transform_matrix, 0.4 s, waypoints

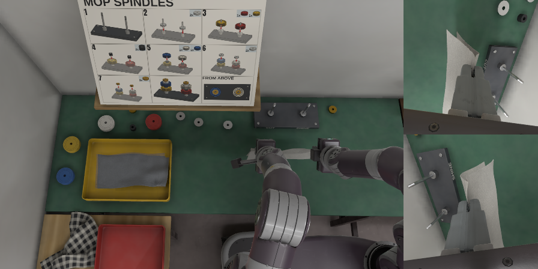R 411 -90 184, 42 -3 -91, -90 8 -42, 2. L 421 90 183, 41 -2 -91, 91 -8 41, 2. Base. Camera 114 290 1287, 32 -2 -95, -7 -100 -1
right matrix: -0.088 -0.904 0.419 0.411 -0.996 0.081 -0.034 -0.090 -0.004 -0.421 -0.907 0.184; gripper: 0.002
left matrix: 0.082 0.908 0.410 0.421 0.997 -0.080 -0.022 0.090 0.012 0.410 -0.912 0.183; gripper: 0.002
base: 0.000 0.000 0.000

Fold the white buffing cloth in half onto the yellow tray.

right matrix: -0.087 -0.904 0.419 0.411 -0.996 0.077 -0.041 -0.084 0.004 -0.421 -0.907 0.184; gripper: 0.005
left matrix: 0.082 0.908 0.410 0.422 0.997 -0.077 -0.030 0.097 0.004 0.411 -0.912 0.181; gripper: 0.004
base: 0.005 0.092 0.000
